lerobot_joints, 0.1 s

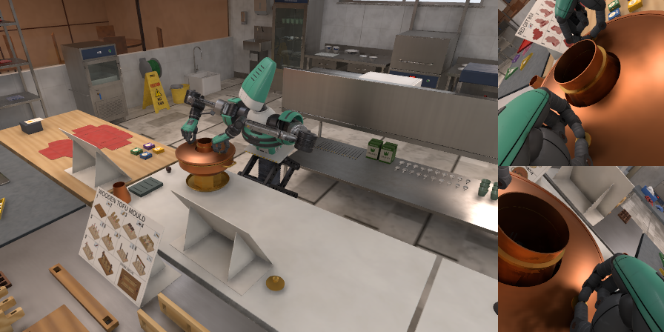R joints 140 69 -105 128 83 -68 46, 481 -178 207, 8 0 -100, 96 28 8, 0, tips 18 40 106, 19 56 108, 7 45 62, -11 43 56, -22 42 51. L joints 116 49 -83 113 102 -61 3, 480 32 209, 6 -6 -100, -45 89 -8, 0, tips 17 -37 106, 19 -53 109, 7 -45 62, -10 -43 56, -22 -42 51. Torso joints 175. Base. Camera 1580 1115 981, -68 -55 -48, -62 78 0
{"right_j1.pos": 139.9, "right_j2.pos": 69.5, "right_j3.pos": -105.0, "right_j4.pos": 128.5, "right_j5.pos": 83.0, "right_j6.pos": -68.3, "right_j7.pos": 45.9, "right_grip.pos": 0, "right_thumb_x.pos": 17.6, "right_thumb_y.pos": 40.4, "right_thumb_z.pos": 106.0, "right_index_x.pos": 18.6, "right_index_y.pos": 56.2, "right_index_z.pos": 107.8, "right_middle_x.pos": 6.5, "right_middle_y.pos": 45.3, "right_middle_z.pos": 62.4, "right_ring_x.pos": -10.5, "right_ring_y.pos": 42.6, "right_ring_z.pos": 56.0, "right_little_x.pos": -22.1, "right_little_y.pos": 42.0, "right_little_z.pos": 50.9, "left_j1.pos": 115.9, "left_j2.pos": 49.1, "left_j3.pos": -82.9, "left_j4.pos": 112.7, "left_j5.pos": 101.7, "left_j6.pos": -60.9, "left_j7.pos": 2.5, "left_grip.pos": 0, "left_thumb_x.pos": 17.5, "left_thumb_y.pos": -37.5, "left_thumb_z.pos": 106.4, "left_index_x.pos": 19.1, "left_index_y.pos": -53.0, "left_index_z.pos": 108.6, "left_middle_x.pos": 6.6, "left_middle_y.pos": -44.6, "left_middle_z.pos": 62.3, "left_ring_x.pos": -10.1, "left_ring_y.pos": -43.3, "left_ring_z.pos": 55.7, "left_little_x.pos": -22.1, "left_little_y.pos": -42.4, "left_little_z.pos": 50.6, "t1.pos": 174.5, "forward.pos": 0.0, "left.pos": 0.0, "turn_left.pos": 0.0}

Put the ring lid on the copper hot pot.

{"right_j1.pos": 139.7, "right_j2.pos": 69.6, "right_j3.pos": -105.0, "right_j4.pos": 128.7, "right_j5.pos": 82.8, "right_j6.pos": -68.1, "right_j7.pos": 46.0, "right_grip.pos": 0, "right_thumb_x.pos": 20.6, "right_thumb_y.pos": 60.5, "right_thumb_z.pos": 91.8, "right_index_x.pos": 23.5, "right_index_y.pos": 36.3, "right_index_z.pos": 90.9, "right_middle_x.pos": 6.6, "right_middle_y.pos": 44.9, "right_middle_z.pos": 62.7, "right_ring_x.pos": -10.7, "right_ring_y.pos": 42.8, "right_ring_z.pos": 55.9, "right_little_x.pos": -21.6, "right_little_y.pos": 42.0, "right_little_z.pos": 50.7, "left_j1.pos": 115.7, "left_j2.pos": 49.2, "left_j3.pos": -83.0, "left_j4.pos": 113.0, "left_j5.pos": 101.5, "left_j6.pos": -60.8, "left_j7.pos": 2.6, "left_grip.pos": 0, "left_thumb_x.pos": 21.4, "left_thumb_y.pos": -58.6, "left_thumb_z.pos": 92.3, "left_index_x.pos": 24.0, "left_index_y.pos": -32.1, "left_index_z.pos": 89.6, "left_middle_x.pos": 6.6, "left_middle_y.pos": -44.1, "left_middle_z.pos": 62.6, "left_ring_x.pos": -10.4, "left_ring_y.pos": -42.7, "left_ring_z.pos": 56.0, "left_little_x.pos": -21.5, "left_little_y.pos": -41.9, "left_little_z.pos": 50.9, "t1.pos": 174.8, "forward.pos": 0.0, "left.pos": 0.0, "turn_left.pos": 0.0}
